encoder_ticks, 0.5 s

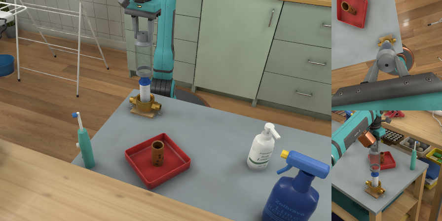R joints -30 -17 98 0 99 -166, 410 203 325, 0 0 -100, 28 -96 0, 43. Camera 1043 818 713, -61 -49 -63, -64 77 2
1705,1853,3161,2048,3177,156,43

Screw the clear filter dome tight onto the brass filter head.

1705,1846,3205,2048,3140,156,33
